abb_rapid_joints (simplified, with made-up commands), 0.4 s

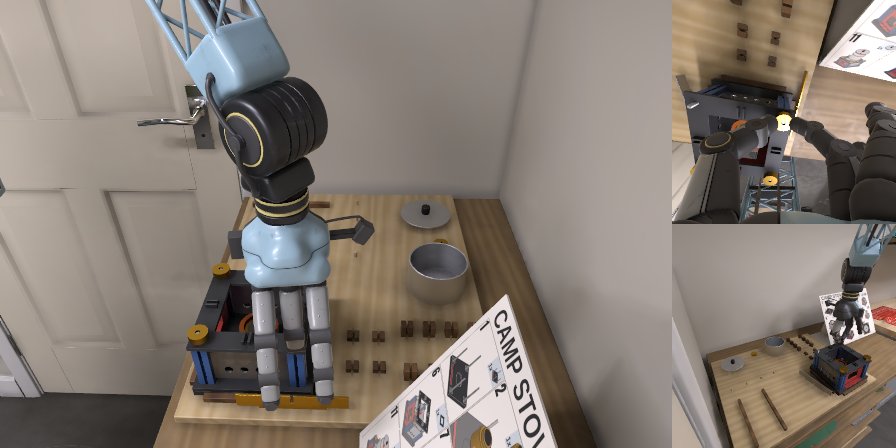R joints -36 42 -47 120 49 38 45, 617 -17 143, 1 -3 -100, 2 -100 3, 14, tips 0 -20 174, 30 110 168, 0 17 177, -30 111 167. Torso joints 589. Base. Camera 646 -483 634, 5 81 -58, 100 -7 -2
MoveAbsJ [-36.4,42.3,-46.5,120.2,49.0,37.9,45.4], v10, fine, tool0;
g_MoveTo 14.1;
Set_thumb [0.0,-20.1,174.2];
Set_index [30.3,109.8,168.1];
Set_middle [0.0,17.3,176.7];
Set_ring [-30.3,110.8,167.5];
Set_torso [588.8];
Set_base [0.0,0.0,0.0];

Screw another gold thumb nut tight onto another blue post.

MoveAbsJ [-39.7,45.5,-51.2,120.0,53.7,41.1,62.2], v50, fine, tool0;
g_MoveTo 15.3;
Set_thumb [0.0,-20.3,174.3];
Set_index [30.3,109.6,168.7];
Set_middle [0.0,18.1,177.3];
Set_ring [-30.3,111.0,167.5];
Set_torso [589.8];
Set_base [-0.2,0.0,0.0];
